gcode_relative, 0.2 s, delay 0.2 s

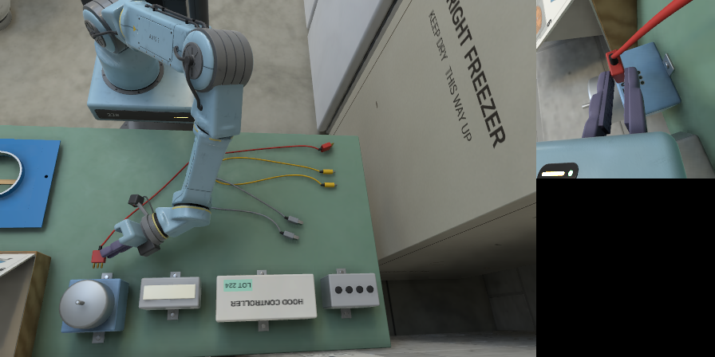R 584 23 862, 43 -87 -23, -9 22 -97, 12. Camera 743 259 1653, -39 12 -91, 3 99 12

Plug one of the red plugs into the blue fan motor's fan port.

G91 G1 X5.3 Y1.0 Z-11.8 A-0.7 B-0.2 C0.1 S0.0
